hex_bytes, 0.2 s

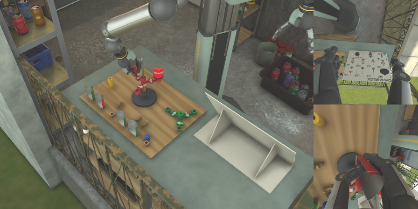R -113 1075 1201, 32 89 32, 59 -45 67, 0, tips 0 -2 141, 23 3 146, 0 11 149, -23 2 145. L 549 784 1036, 0 100 0, 70 0 -71, 126, tips 0 76 145, 23 -74 147, 0 -74 147, -23 -74 147. Camera 1232, 0 75 67, 100 0 0

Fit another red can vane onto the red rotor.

7D886C844822735984FFF8008008008008008008008008008008008007FF7FF800800800800000800800800800800800800800800800800800
